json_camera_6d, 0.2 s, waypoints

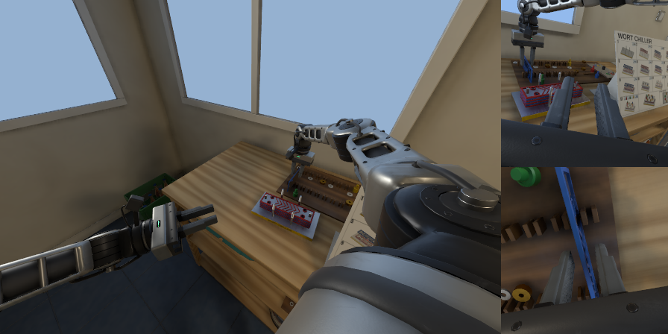R 217 30 788, 0 81 59, -82 -34 46, 25. L -96 114 401, 92 -24 32, 40 54 -74, 25. Base. Camera 1328, 0 -81 -59
{"right": {"position": [0.217, 0.030, 0.788], "rotation": [-0.571, 0.484, -0.663, -0.821, -0.337, 0.461], "gripper": 0.025}, "left": {"position": [-0.096, 0.114, 0.401], "rotation": [-0.006, -0.806, -0.592, 0.398, 0.541, -0.741], "gripper": 0.025}, "base": [0.000, 0.000, 0.000]}

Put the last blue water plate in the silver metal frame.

{"right": {"position": [0.217, 0.030, 0.789], "rotation": [-0.571, 0.485, -0.663, -0.821, -0.337, 0.460], "gripper": 0.025}, "left": {"position": [-0.096, 0.114, 0.401], "rotation": [-0.007, -0.806, -0.592, 0.398, 0.541, -0.741], "gripper": 0.025}, "base": [0.000, 0.000, 0.000]}
